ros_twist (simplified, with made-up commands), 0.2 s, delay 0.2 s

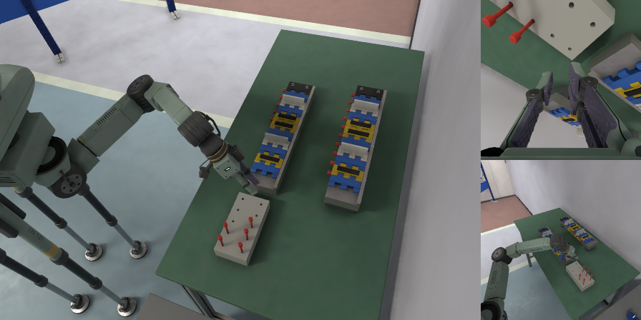R 804 -45 141, 51 -18 -84, -19 93 -31, 22. Base. Camera 874 -586 1035, -9 58 -81, 100 3 -9

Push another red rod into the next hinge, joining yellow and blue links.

twist: {linear: {x: -0.006, y: -0.142, z: 0.008}, angular: {x: 0.52, y: 0.06, z: -0.94}}
gripper: {position: 0.022}
cmd_vel: {linear: {x: 0.000, y: 0.000}, angular: {z: 0.00}}
